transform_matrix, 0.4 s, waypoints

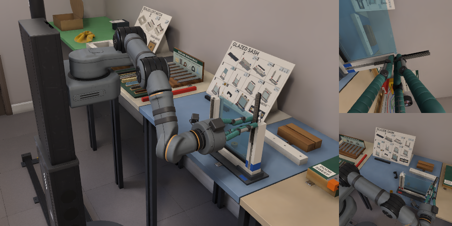R 432 -473 218, 100 2 -1, 0 50 87, 12. Base. Camera -292 -1225 769, 44 78 -45, 87 -49 1
matrix: -0.020 -0.005 1.000 0.432 0.865 0.501 0.020 -0.473 -0.501 0.865 -0.006 0.218; gripper: 0.012
base: 0.000 0.000 0.000

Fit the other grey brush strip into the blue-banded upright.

matrix: -0.019 0.002 1.000 0.433 0.866 0.500 0.015 -0.473 -0.500 0.866 -0.011 0.150; gripper: 0.000
